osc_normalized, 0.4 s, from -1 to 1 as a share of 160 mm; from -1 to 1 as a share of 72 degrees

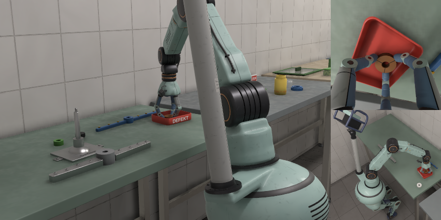R 451 -243 19, 1 -1 -100, 99 -13 1, 42, tips 0 -29 147, 25 14 147, -27 15 146. Base. Camera -616 960 415, 65 -72 -22, -74 -67 -2

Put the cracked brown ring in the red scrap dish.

[0.000, 0.001, 0.014, 0.000, 0.000, 0.000, 0.38, 0.000, -0.086, 0.024, 0.100, 0.060, 0.037, -0.097, 0.064, 0.036, 0.000, 0.000, 0.000]
